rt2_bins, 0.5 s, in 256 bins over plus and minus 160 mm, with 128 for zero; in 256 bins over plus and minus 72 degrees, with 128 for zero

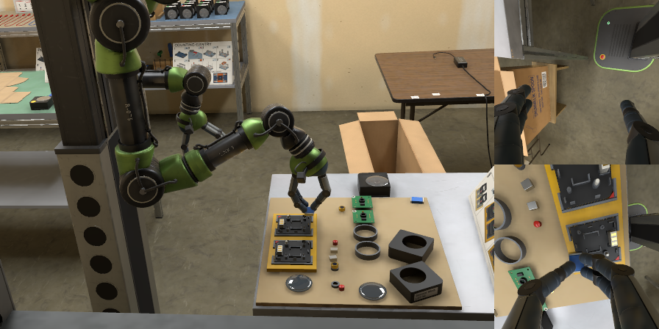R 455 -132 1008, 1 0 -100, -99 12 -1, 5, tips 0 -10 145, 12 12 147, -12 12 147. L 136 220 981, 34 0 -94, -94 0 -34, 126, tips 0 75 145, 12 -74 147, -12 -74 147. Base. Camera 489 -1396 1762, -13 88 -45, 99 11 -6

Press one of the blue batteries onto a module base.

0 113 120 123 127 128 134 255 128 128 128 128 128 128 128 128 128 128 128 128 128 128 128 0 128 128 128 128 128 128 128 128 128 128 128 128
